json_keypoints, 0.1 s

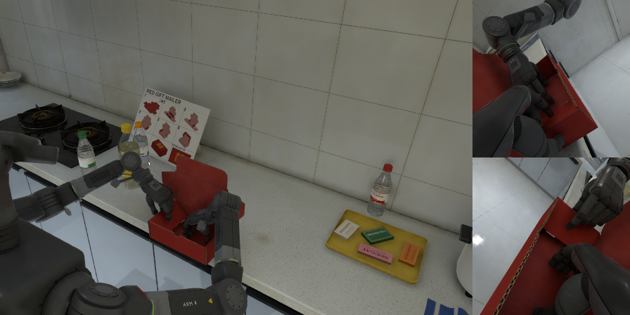R 552 -100 817, 1 1 -100, 7 100 1, 69, tips 15 5 124, 21 89 125, 4 89 125, -12 90 122, -28 92 108. L 543 43 857, 0 -17 -99, 3 98 -17, 18, tips 16 -26 124, 15 -74 125, 7 -44 71, -10 -41 63, -21 -39 57. Base. Camera -220 -642 1702, 76 40 -51, 49 -87 4
{"right": {"points": [550.2, -101.0, 937.2, 548.5, -144.4, 816.8, 555.0, -55.3, 817.7], "thumb": [15.1, 4.6, 124.4], "index": [21.0, 89.0, 125.3], "middle": [4.0, 88.9, 125.5], "ring": [-12.4, 90.3, 121.7], "little": [-27.7, 91.7, 108.3]}, "left": {"points": [543.3, 63.1, 975.2, 543.4, 61.3, 853.7, 542.3, 23.8, 860.2], "thumb": [15.5, -25.9, 123.6], "index": [15.4, -74.0, 124.8], "middle": [6.6, -43.9, 70.8], "ring": [-9.8, -40.8, 62.9], "little": [-21.2, -39.3, 56.9]}, "base": [0.0, 0.0, 0.000]}

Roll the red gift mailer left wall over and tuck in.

{"right": {"points": [549.7, -102.1, 928.7, 547.1, -144.2, 808.1, 553.4, -56.7, 809.3], "thumb": [15.6, 7.5, 124.7], "index": [21.0, 89.1, 125.2], "middle": [4.6, 90.3, 125.8], "ring": [-12.5, 90.1, 121.7], "little": [-27.7, 91.8, 108.6]}, "left": {"points": [544.5, 61.1, 973.7, 543.8, 55.7, 853.4, 543.1, 34.8, 856.2], "thumb": [15.5, -28.5, 123.6], "index": [15.4, -67.0, 124.8], "middle": [6.6, -43.8, 71.5], "ring": [-9.8, -41.0, 62.8], "little": [-21.0, -39.3, 56.8]}}
